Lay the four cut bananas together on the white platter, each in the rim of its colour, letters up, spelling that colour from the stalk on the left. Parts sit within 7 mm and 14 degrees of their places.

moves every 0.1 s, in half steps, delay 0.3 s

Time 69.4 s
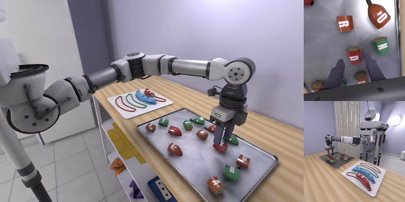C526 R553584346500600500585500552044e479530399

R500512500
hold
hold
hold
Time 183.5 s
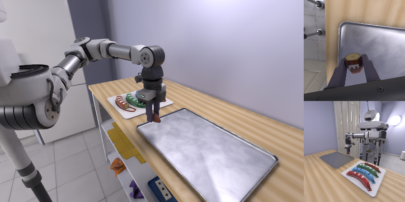C526 R493575375500600500559500580033e415516422

R446500583501496501500
R446500583501494501500
R447500582500494500500
R449504580500496500500
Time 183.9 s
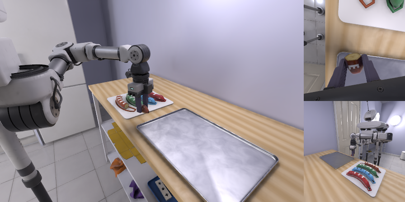C526 R482575394501600500557500582033e395521421

R451510577501496501500e444526484
R459516566500496503500
R464518554
R473516538500498500500
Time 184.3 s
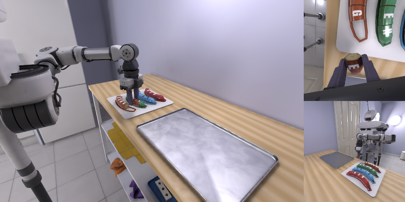C526 R471576411501600500554500584033e380525418

R483512525
R495506512
R499502504
R500500500
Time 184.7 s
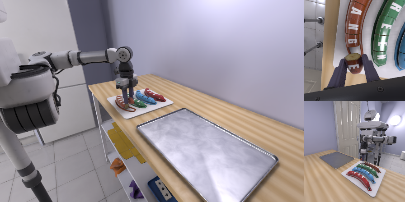C526 R465579420500600500552500585033e374529416

hold
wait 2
R500514500
R500526500
R499536501
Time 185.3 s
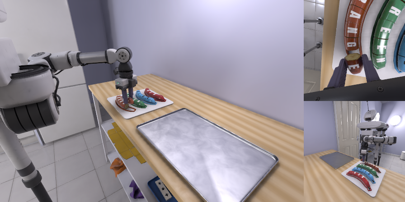C526 R465580420500600500552500585033e374529416

R497536500
R497530500500502500500
R499518501500502500511
R499510501
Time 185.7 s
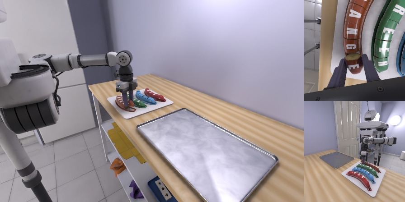C526 R464585420500600500552500585033e374532416

R499504501500498500500
hold
R500500500500498500500
hold
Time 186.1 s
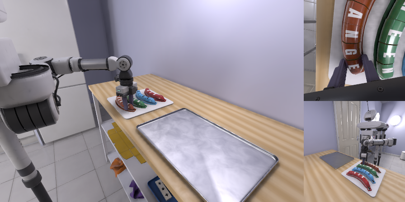C526 R464589421500600500553500585033e373534416

hold
hold
hold
R500488500
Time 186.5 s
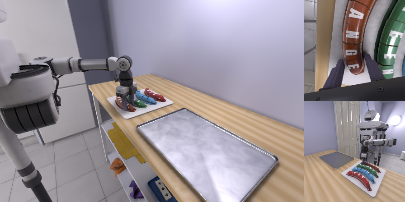C526 R464589421500600500552500586044e373534416

R500474500
R500460500
R500448500500500500540
R499432504500500500540
R497418506500500500540
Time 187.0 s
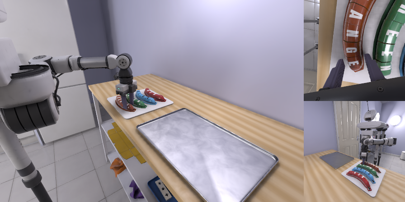C526 R464584421500600500552500586044e373531416

R496408507500500500540
R495406506500500500540
R495412506500500500530
R496424504
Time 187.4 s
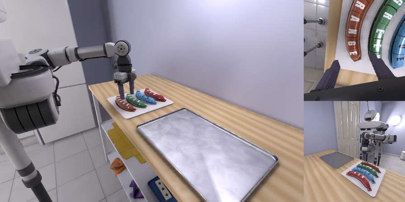C526 R463567422500600500552500585079e374523414

R499446504
R500466503
R499482501
hold
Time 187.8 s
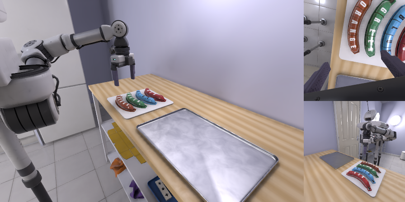C526 R463551423501600500552500585109e375516412

hold
hold
hold
hold
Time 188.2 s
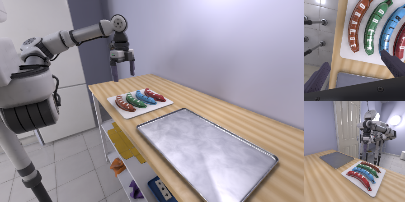C526 R462549423500600500552500585109e375515412

hold
hold
hold
hold
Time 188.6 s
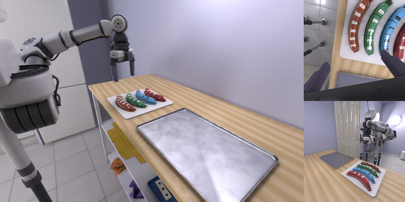C526 R462549423500600500552500585109e375515412

hold
hold
hold
hold
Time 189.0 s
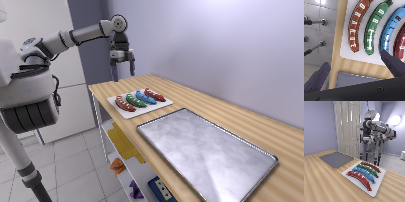C526 R462549423500600500552500585109e375515412

done
